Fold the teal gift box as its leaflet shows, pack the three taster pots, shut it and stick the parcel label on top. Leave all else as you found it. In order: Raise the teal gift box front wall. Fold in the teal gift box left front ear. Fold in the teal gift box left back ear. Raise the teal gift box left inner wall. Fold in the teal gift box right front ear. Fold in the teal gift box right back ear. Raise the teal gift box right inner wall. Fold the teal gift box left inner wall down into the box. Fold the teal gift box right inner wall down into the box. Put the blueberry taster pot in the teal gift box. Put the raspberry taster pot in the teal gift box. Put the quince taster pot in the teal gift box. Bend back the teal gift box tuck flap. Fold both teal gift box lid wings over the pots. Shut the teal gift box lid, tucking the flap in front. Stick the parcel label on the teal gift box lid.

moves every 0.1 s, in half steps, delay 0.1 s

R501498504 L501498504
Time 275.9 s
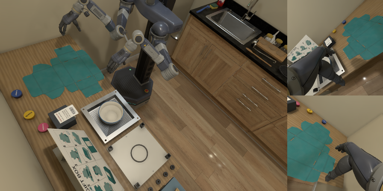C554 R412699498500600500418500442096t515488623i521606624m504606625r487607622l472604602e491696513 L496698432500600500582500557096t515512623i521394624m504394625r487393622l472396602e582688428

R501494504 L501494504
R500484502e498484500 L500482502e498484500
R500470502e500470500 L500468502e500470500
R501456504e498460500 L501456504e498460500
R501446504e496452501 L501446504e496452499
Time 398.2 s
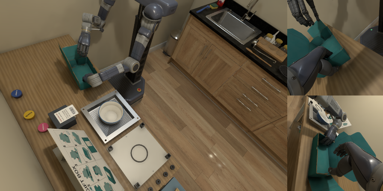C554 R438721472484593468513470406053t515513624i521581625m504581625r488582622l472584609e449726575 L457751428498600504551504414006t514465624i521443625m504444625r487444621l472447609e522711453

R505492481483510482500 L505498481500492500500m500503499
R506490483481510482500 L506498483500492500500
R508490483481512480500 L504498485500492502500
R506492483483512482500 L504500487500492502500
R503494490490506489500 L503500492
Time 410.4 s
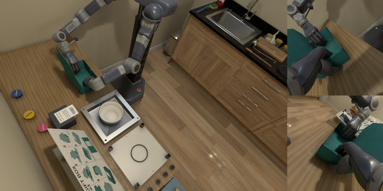C554 R421750461506600494569492428034t515527624i521576626m504575625r488575622l473574609e420702554 L458751422497600504557505418006t514465624i521444625m504445625r487444621l472447609e523710451

R495500509493498493500t500505499i500494499m500496500r500498500l500498500e499500506
R495500509489498491500t500506499i500494499l500498500e499502510
R495500509486498490500t500506499i500494499m500497499r500498500l500498500
R495498509488496488500t501506499i500493499m500496499l500498500
R495498507488496488500t501506498i500492499m500496499r500498499l500498500
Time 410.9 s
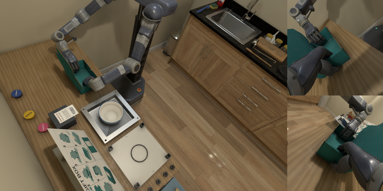C554 R420751462514598486569480431024t515533623i521572625m504572625r488573622l472571609e421704556 L458751423497600504557505418006t514465624i521443625m504445625r487444621l472447609e523710451

R497500506488498489500t501507498i499491498m501495499r500498499l500498500
R499500506493500493500t500508498i499490498 Lt500494498
R499498504497500496500t500509498m500495499l500499500 Lt500493498i500504498
R500498502505498505500t500510497i500489498l500499500 Li500505498
R504496499514498516500t501511497i500488498m500494499r500499500
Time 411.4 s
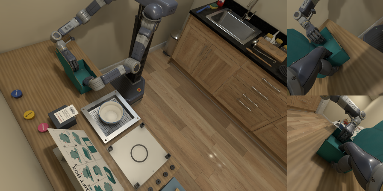C554 R419751463521596480569471433021t516535622i521572625m504571625r488571621l472568609e421705556 L457751423497600504557505418006t514464624i521443625m504444625r487444621l472447609e523710451

R506496497521498523500t501512496i500487497m500493498l500499500
R506498497524498525500t501514495i500486497l500498500
R504500499519498518500t501516494m501493499r500499500
R500502502509500509500t501518493i500486497
R501502504503500504500t501519493r500498500
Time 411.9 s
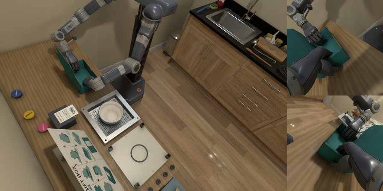C554 R420750462504600496573494432020t516534623i521570625m504568625r488569621l472566609e419700552 L458751423497600504557505418006t514464624i521443625m504444625r487444621l472447609e523710451

Rt501520492i499485496m500494498
Rt501522491
R502504502505500503500i499484496m500493498r500498500
R506506497507500505500t501523490
R506506497505502503500t501525489r500498500
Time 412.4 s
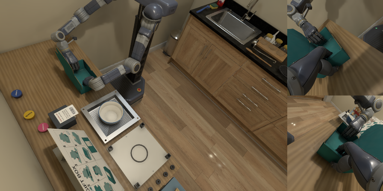C554 R420750462503600498573496431020t516533623i521569625m504568625r488567621l472566609e419700552 L458751423497600504557505418006t513464624i521443625m504444625r487444621l472447609e523710451

R506506497498502500500t502527488i500484495r500498500 Lt501495499i500504499l500501500
R502506502491502491500 Lt501496499
R499506506483500482500t502529486i499484495r500498500
R497506508479500479500
R495504509477500477500i499483495m500492498r500496499
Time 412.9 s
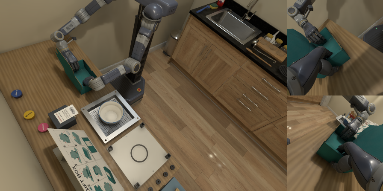C554 R420750462514598486570481432016t515537622i521568625m504568625r488566621l472566609e421704555 L458751422497600504557505418006t514465624i521444625m504445625r487444621l472447609e523710451

R495502509474500475500
R497500508474500473500t503524489i500481494m500491497r500495499l500498500
R499498506488500488500e500502500
R502496500509500509500t503522491r500495499
R506496497519500520500i499484495l501497500 Lt500493498
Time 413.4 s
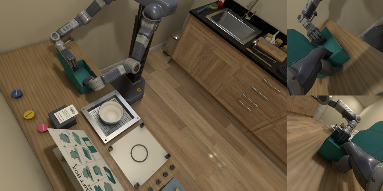C554 R419751463525594476568466435008t515541621i521564624m504563624r487563621l472565609e422706557 L458751422497600504557505418006t514466624i521444625m504445625r487444621l472447609e523710451

R508496497521500523500 Lt500494498l501500500
R508496497523500523500t504522490i499485496m501494499r501496499l500498500 Lt500493498
R507496495524500525500t504522489i500485495l500498500 Lt500492498
R508498497517500520500t504523489 Lt500491498i500503499
R506498499t503525488i499485495m500495499l500498500
